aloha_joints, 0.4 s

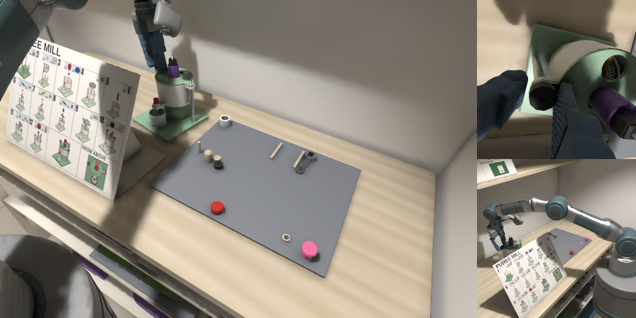R joints -28 61 43 -9 82 -141, 689 307 158, -3 -18 -98, -16 -97 18, 30. Torso joints 234. Base. Camera 113 -322 546, 64 36 -68, 54 -84 6
[-0.486, 1.072, 0.749, -0.150, 1.429, -2.467, 0.33, 0.234, 0.000, 0.000, 0.000]

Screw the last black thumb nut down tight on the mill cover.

[-0.485, 1.062, 0.744, -0.151, 1.443, -2.470, 0.33, 0.234, 0.000, 0.000, 0.000]
